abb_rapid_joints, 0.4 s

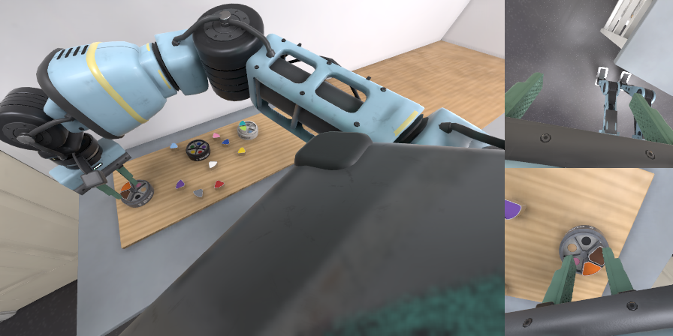R joints 130 3 -106 71 -75 79 52, 555 24 882, 0 0 -100, -22 97 0, 35. L joints 6 114 39 132 115 -85 53, 360 318 998, -1 0 -100, 0 -100 0, 110. Torso joints 362. Base. Head -46 54. Camera 181 -52 1253, 41 -42 -81, -72 -70 0
T_ROB_R: MoveAbsJ [130.2,2.6,-106.0,70.8,-75.4,79.1,52.5], vmax, fine, tool0;
T_ROB_R: g_MoveTo 35.0;
T_ROB_L: MoveAbsJ [6.2,114.0,38.9,131.7,115.0,-84.8,53.3], vmax, fine, tool0;
T_ROB_L: g_MoveTo 110.0;
Set_torso [361.6];
Set_base [0.0,0.0,0.0];
Set_head [-45.8,54.3];

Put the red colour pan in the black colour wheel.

T_ROB_R: MoveAbsJ [132.7,20.8,-105.6,98.2,-79.8,77.5,34.0], vmax, fine, tool0;
Set_base [-0.2,0.0,0.0];
